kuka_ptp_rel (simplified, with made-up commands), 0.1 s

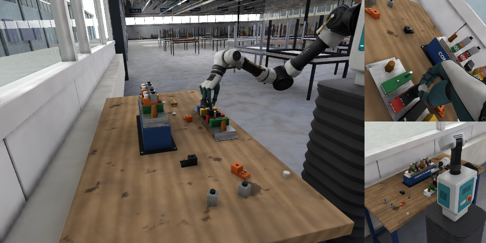R joints 18 35 102 51 -84 -19, 498 -345 1002, -1 1 -100, 87 50 0, 11, tips 15 35 124, 23 60 125, 6 61 125, -10 42 56, -22 42 51. Torso joints 448. Base. Camera 843 622 1327, -19 -91 -37, -98 22 -4

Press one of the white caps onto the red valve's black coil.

PTP_REL {A1 -0.12, A2 -0.03, A3 -0.07, A4 -0.03, A5 0.15, A6 -0.09}
GRIP(0.4)
